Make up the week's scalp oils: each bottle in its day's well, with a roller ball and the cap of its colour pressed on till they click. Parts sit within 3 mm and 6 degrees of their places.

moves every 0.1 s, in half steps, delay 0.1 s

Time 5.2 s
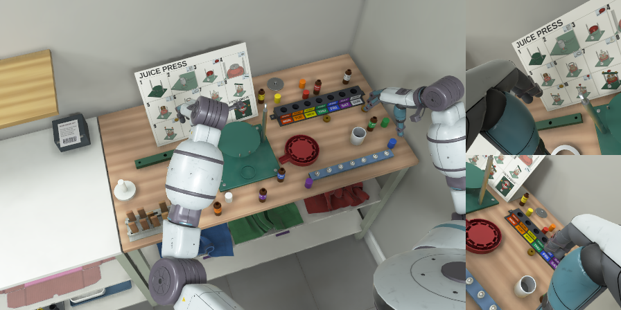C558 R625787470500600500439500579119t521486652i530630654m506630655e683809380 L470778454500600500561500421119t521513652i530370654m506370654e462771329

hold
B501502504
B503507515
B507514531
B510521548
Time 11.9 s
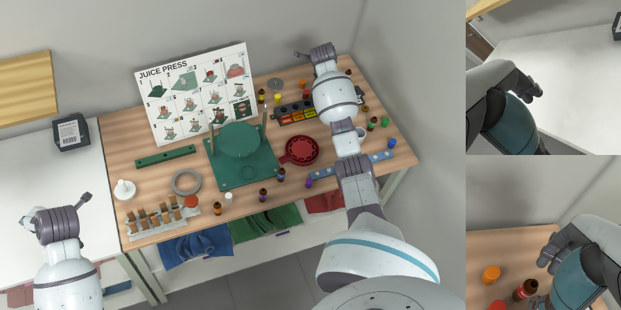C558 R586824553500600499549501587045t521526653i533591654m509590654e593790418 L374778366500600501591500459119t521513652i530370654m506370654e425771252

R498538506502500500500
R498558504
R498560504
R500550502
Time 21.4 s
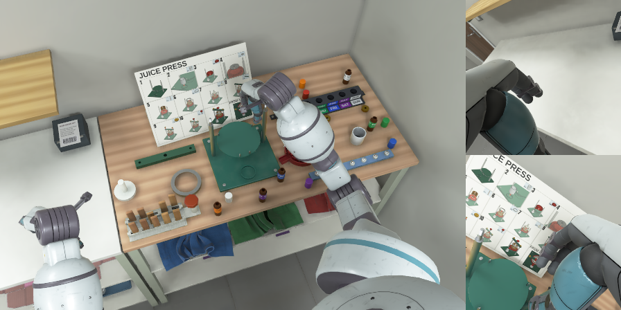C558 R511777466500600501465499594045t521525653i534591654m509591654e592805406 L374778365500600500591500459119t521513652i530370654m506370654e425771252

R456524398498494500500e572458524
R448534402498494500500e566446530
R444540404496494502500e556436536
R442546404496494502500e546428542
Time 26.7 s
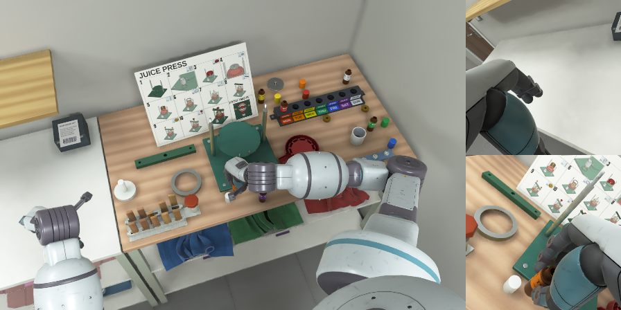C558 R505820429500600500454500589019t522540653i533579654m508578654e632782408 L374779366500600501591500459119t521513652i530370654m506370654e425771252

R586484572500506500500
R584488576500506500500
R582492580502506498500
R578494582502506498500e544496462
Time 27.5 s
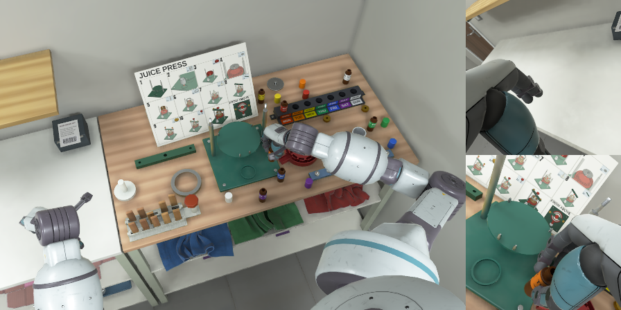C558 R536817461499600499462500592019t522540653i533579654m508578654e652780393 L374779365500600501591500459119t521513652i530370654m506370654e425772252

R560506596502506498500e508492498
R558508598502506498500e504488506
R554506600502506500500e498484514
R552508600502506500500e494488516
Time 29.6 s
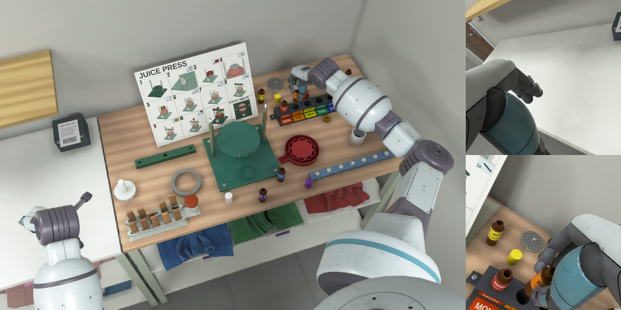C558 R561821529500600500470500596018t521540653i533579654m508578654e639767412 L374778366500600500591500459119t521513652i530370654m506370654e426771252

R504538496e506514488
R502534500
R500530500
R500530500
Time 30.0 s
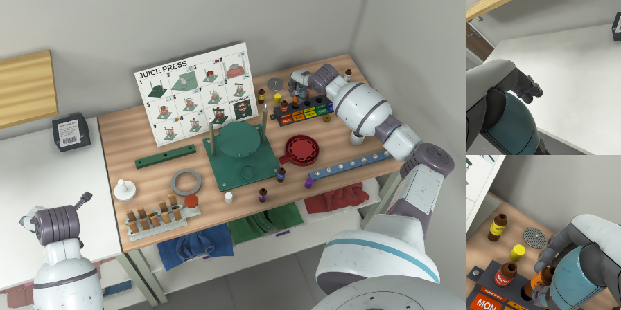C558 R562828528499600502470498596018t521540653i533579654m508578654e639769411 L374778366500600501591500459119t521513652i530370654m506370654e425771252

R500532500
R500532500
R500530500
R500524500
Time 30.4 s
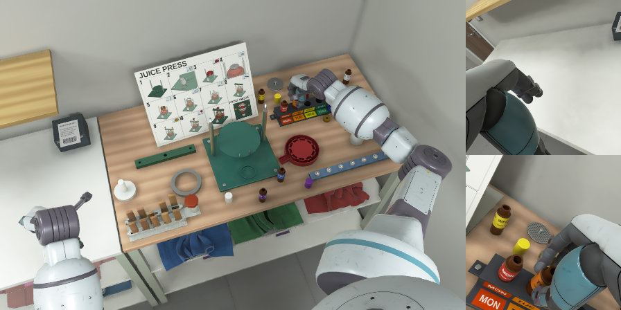C558 R561834528499600502470498596018t521540653i533579654m508578654e638771411 L374778366500600500591500459119t521513652i530370654m506370654e425771252

R500514500502500500500
hold
hold
hold
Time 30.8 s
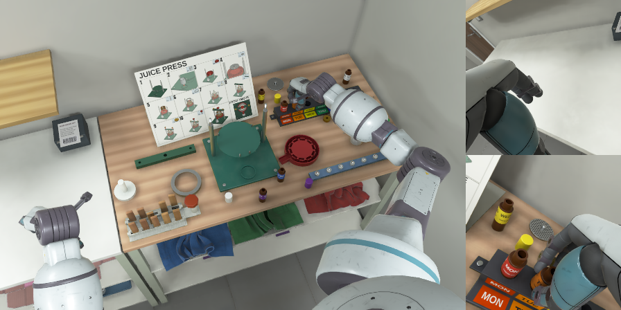C558 R561837528499600503470497596018t521540653i533579654m508578654e638772410 L374778365500600501591500459119t521513652i530370654m506370654e425771252

hold
Rt500505498i499497499m500497499
Rt500501500i500500501m500499500
Rt500499500i500501500m500501500
hold
Rt500499500i500501500m500501500
Rt500499500i500502500m500502500
Rt500495500i500506500m500506500
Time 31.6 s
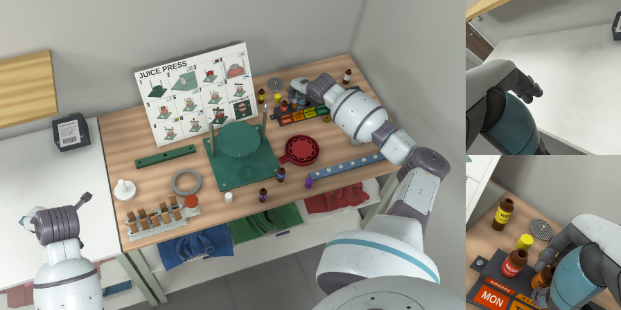C558 R562837528499600503471497596022t521538653i534581654m508579654e638772410 L374778366500600500591500459119t521513652i530370654m506370654e425771252

Rt500493500i500506500m500507500
Ri500504500m500504500
Ri500501500
R500492500t500497500i500501500m501502500
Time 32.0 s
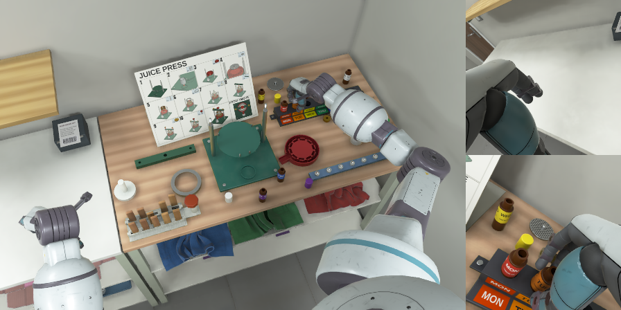C558 R562837528499600502471497596035t521531653i534587654m508586654e638773410 L374778366500600501591500459119t521513652i530370654m506370654e425771252

R500482500t500494500i500504500m501505500
R498462500
R496442500500502500500e508476508
R482428508498504500500
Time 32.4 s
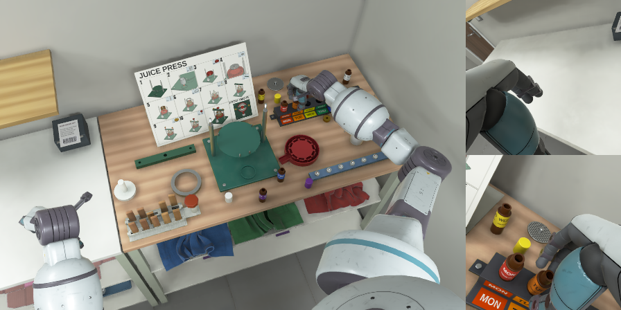C558 R561832528499600503471497596044t521526653i534590654m509590654e639772410 L374778366500600500591500459119t521513652i530370654m506370654e425771252

R458428518498508500500
R430440528498510500500
R412456534498512498500
R416474534498510498500
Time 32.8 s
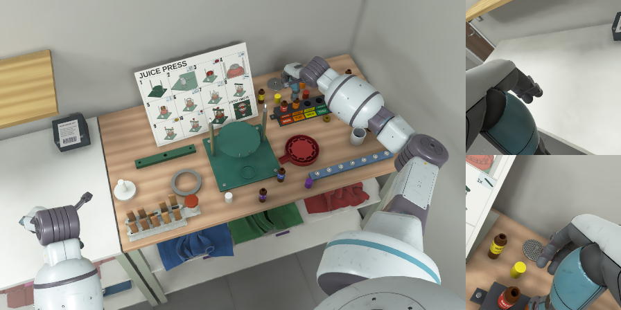C558 R549818532499600501477499597045t521525653i534590654m509590654e631762420 L374778365500600500591500459119t521513652i530370654m506370654e425771252

R434488528500508500500e452442548
R450498522500506500500e462442538
R456502518500506500500e460456532
R456504518500506500500e456476526
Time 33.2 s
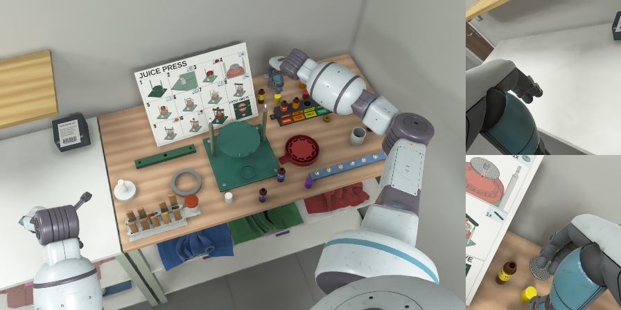C558 R537817537500600501482500598045t521525653i534590654m509591654e622751428 L374778365500600500591500459119t521513652i530370654m506370654e425771252

R458512518500506502500
R462522518500506500500
R464526514500504500500e452552502
R470526512
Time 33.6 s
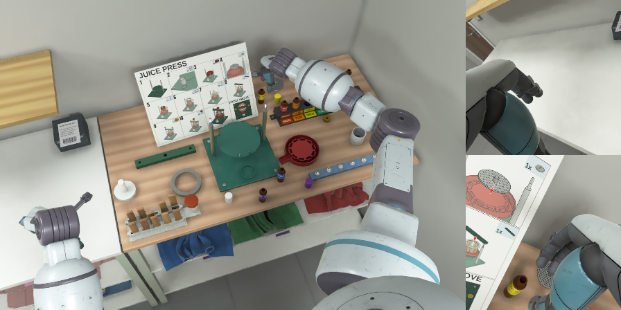C558 R529820541500600500486500599045t521525653i534590654m509591654e612755431 L374779366500600500591500459119t521513652i530370654m506370654e425771252

R478526506500502500500
R490522504
R496512502
hold
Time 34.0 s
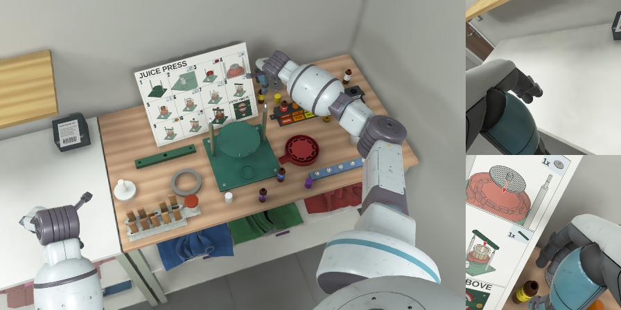C558 R526824542500600500487500599045t521525653i534590654m509591654e607760430 L374778366500600500591500459119t521513652i530370654m506370654e425771252

hold
hold
hold
R498518500
R498538500
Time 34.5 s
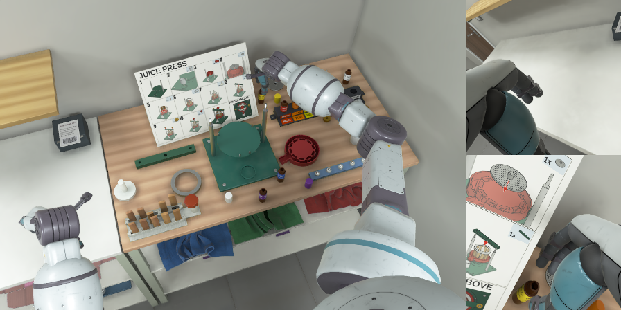C558 R526825542500600500487500599045t521525653i534590654m509591654e608760430 L374778366500600500591500459119t521513652i530370654m506370654e425771252

R498558500500502500500
R500558502
R498550500
R500532500
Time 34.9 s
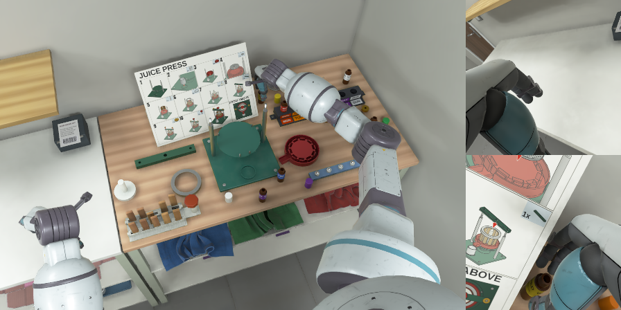C558 R526836542500600500488500599045t521525653i534590654m509591654e605766429 L374778366500600500591500459119t521513652i530370654m506370654e425771252

R498516498
hold
R500500500
Rt500502500i500499500m500499500
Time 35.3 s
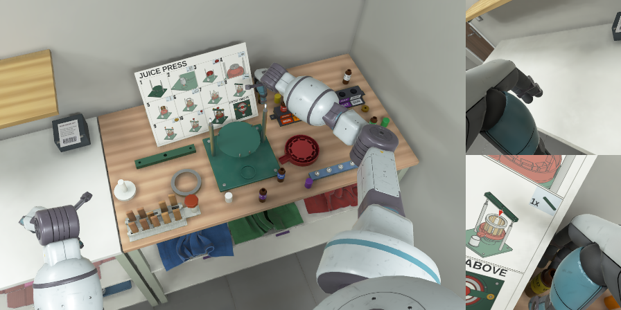C558 R526839541500600500488500599045t521525653i534590654m509591654e604768428 L374778365500600501591500459119t521513652i530370654m506370654e425771252

Rt500506500i500495500m500496500
Rt500509500i500492500m500492500
Rt500511500i500490500m500490500
Rt500510500i500489500m500489500
Rt500499500i500499500m499500500
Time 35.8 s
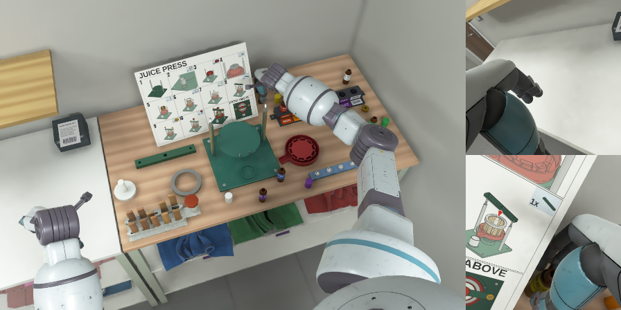C558 R526839542500600500488500599029t521534653i534583655m509583654e604768428 L374778366500600500591500459119t521513652i530370654m506370654e425771252

Rt501503499i500498499m500499499
Rt501508498i499498499m500498499
Rt501513497i499493498m500493498
Rt501506498i499496499m500496499
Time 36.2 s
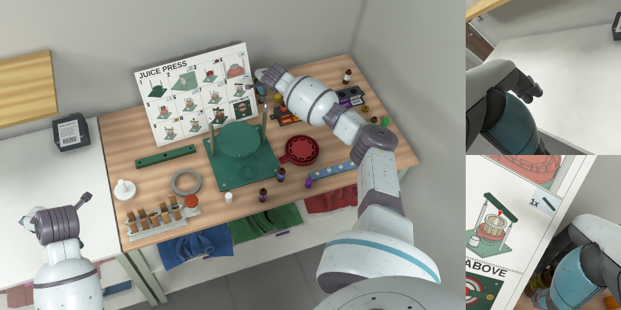C558 R526839542500600500488500599021t521538652i534579654m509580654e604768428 L374778366500600500591500459119t521513652i530370654m506370654e425771252

Rt500505499
hold
Rt500506499
hold
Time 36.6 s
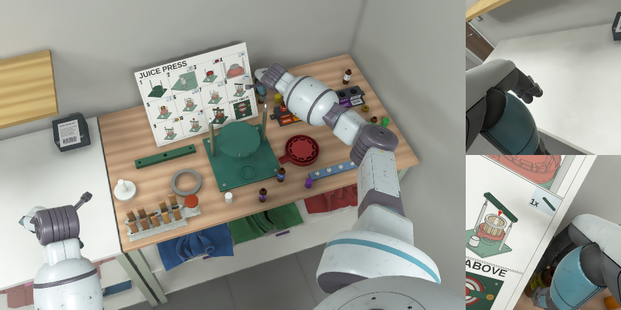C558 R526839542500600500488500599020t522538653i533578654m509579654e604768428 L374778366500600500591500459119t521513652i530370654m506370654e425771252

R502492500
R502478500
R516458500
R538440496
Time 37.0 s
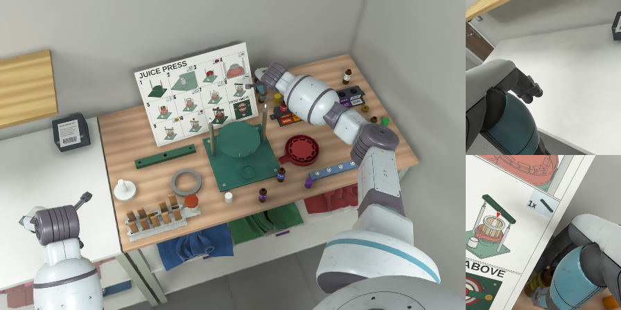C558 R526836542500600500488500599020t522538653i533578654m509579654e606766429 L374778366500600500591500459119t521513652i530370654m506370654e425771252

R560434494500498500500t500507498i500496499e568444500
R566438492t500508498m500496499e564468490
R570450492t500510498i500495499e554508476
R578450494i499494499m499495499e548538464
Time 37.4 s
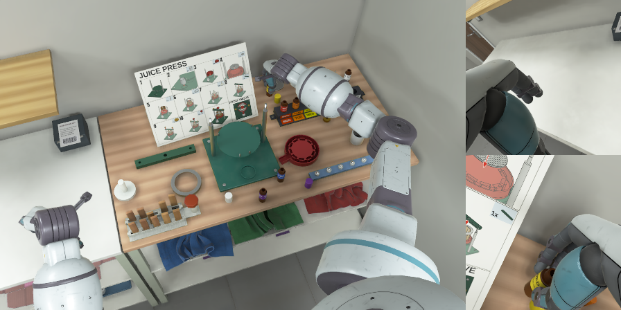C558 R538824540500600501487499599019t521539653i534578654m509579654e618760427 L374779365500600501591500459119t521513652i530370654m506370654e425771252

R592452492498498500500t501510497e550542460
R604462486t501511497i499493499m499493498e558530458
R608472482
R600496474
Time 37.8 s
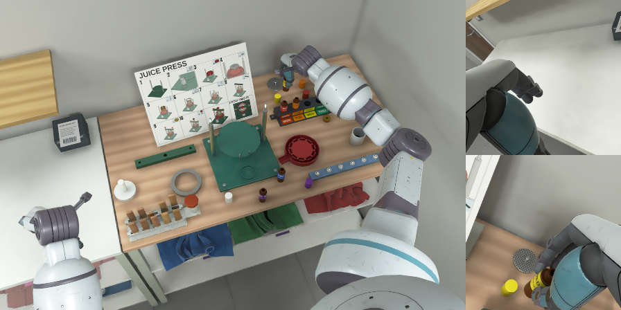C558 R556815539500600500486500599018t521539653i534577655m508578654e630767418 L374779366500600501591500459119t521513652i530370654m506370654e425771252

R586518468
R562536470
R538536480500498500500
R516528490
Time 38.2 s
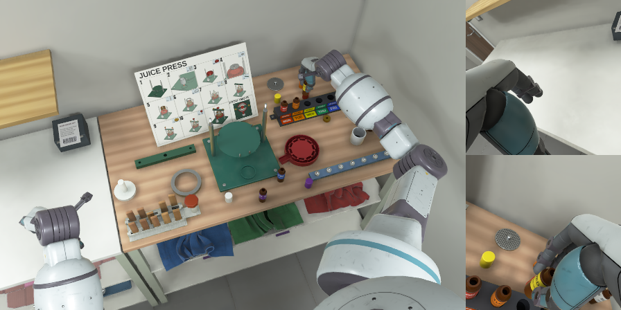C558 R572818533499600500486500599018t521539653i534577655m508578654e637774410 L374778365500600501591500459119t521513652i530370654m506370654e425771252

R506520494
R500508498
hold
hold
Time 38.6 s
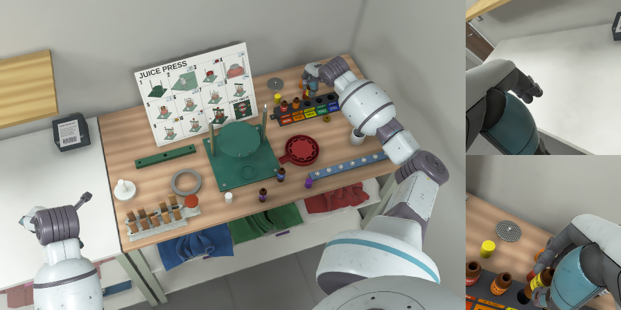C558 R573822532499600500485500599018t521539653i534577655m508578654e638775408 L374778366500600500591500459119t521513652i530370654m506370654e425771252

R500510500502500500500
R502520500504500500500
R502532498
R502534500e502506494
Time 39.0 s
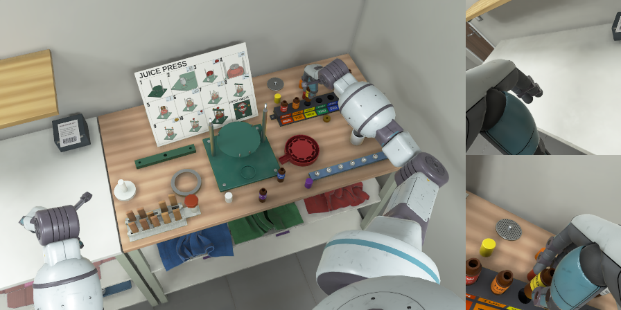C558 R574825532499600502485498599018t521539653i534577655m508578654e638777407 L374778366500600500591500459119t521513652i530370654m506370654e425771252

R500534500
R500530500
R500530500
R500532500502500500500
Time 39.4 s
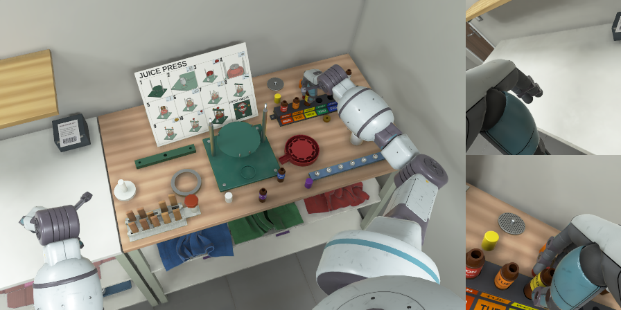C558 R574831532499600502485498599018t521539653i534577655m508578654e637778407 L374778366500600500591500459119t521513652i530370654m506370654e425771252

R500530500
R500526498
R500514500
hold
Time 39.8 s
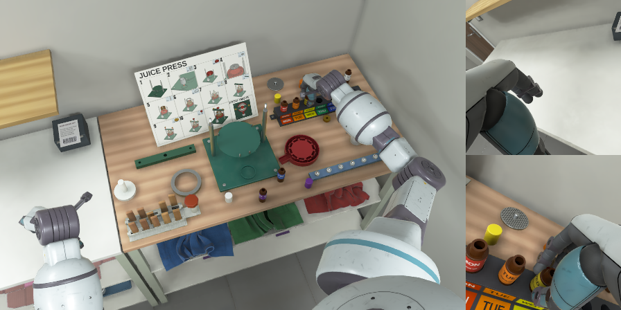C558 R574836532499600503485497599018t521539653i534577655m508578654e636780406 L374778366500600500591500459119t521513652i530370654m506370654e425771252

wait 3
Rt500506499i499497499m500497499
Rt500501500i500500501m500499500
Rt500499500i500501500m500501500
hold
Rt500499500i500501500m500501500
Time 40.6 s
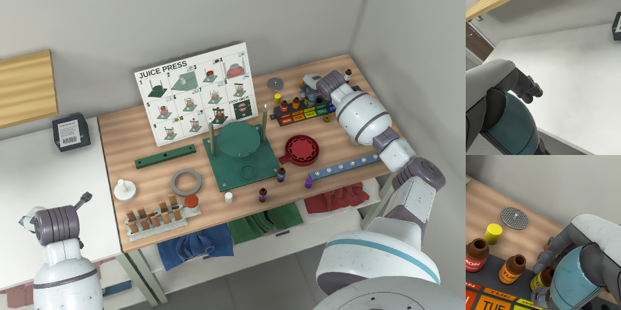C558 R574836532499600503485497599021t521537653i534578655m508579654e636780406 L374778365500600501591500459119t521513652i530370654m506370654e425771252

Ri500502500m500502500
Rt500495500i500506500m500506500
Rt500492500i500508499m500507500
R500500500t500494500i500506500m500505500
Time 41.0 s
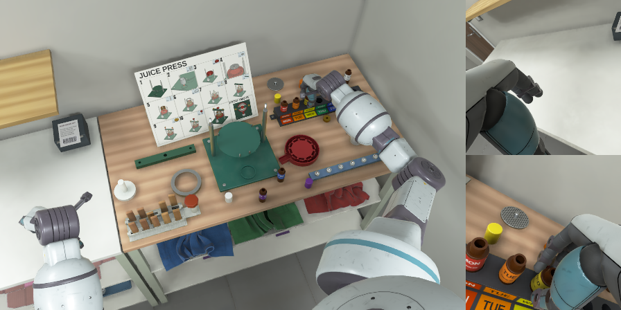C558 R574837532499600503485497599027t521534653i534582655m508583654e636781406 L374778366500600500591500459119t521513652i530370654m506370654e425771252

hold
hold
Rm501500500
R500492500t500497500i500502499m501503500
R500478500t500495500i500504499m500505500
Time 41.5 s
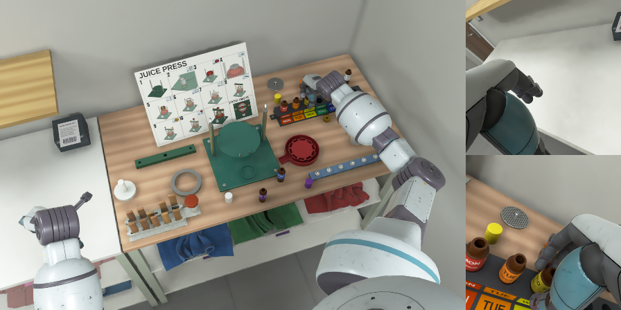C558 R574836532499600503485497599037t521529653i534586655m509587654e636780406 L374778366500600500591500459119t521513652i530370654m506370654e425771252

R502456500i500504500m500504500
R506432496500502500500
R520424490
R544438480498504500500
